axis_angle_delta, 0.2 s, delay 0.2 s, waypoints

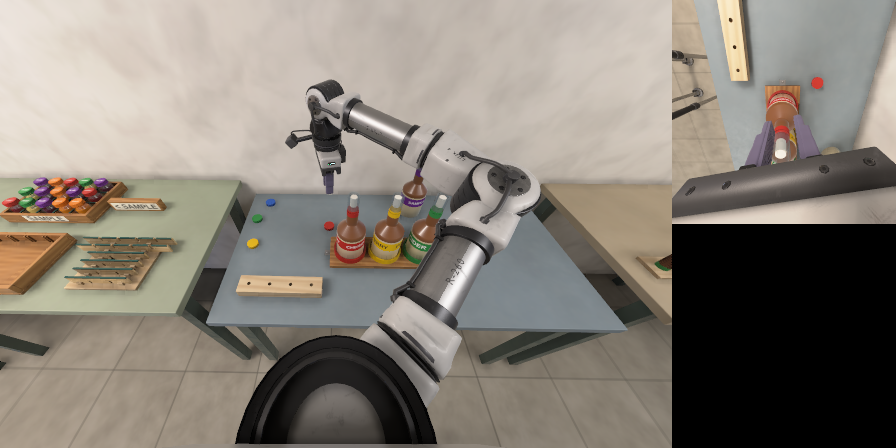R 756 23 1065, 0 0 -100, 98 21 0, 28. Base. Head 0 48. Camera 249 0 1464, 67 0 -74, 0 -100 0

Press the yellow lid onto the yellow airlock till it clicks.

position: 0.8 7.7 -6.3; rotation: -0.30 0.60 -0.74 0.1; gripper: 5.0
base: 0.0 0.0 0.0
head: -0.6 -1.0
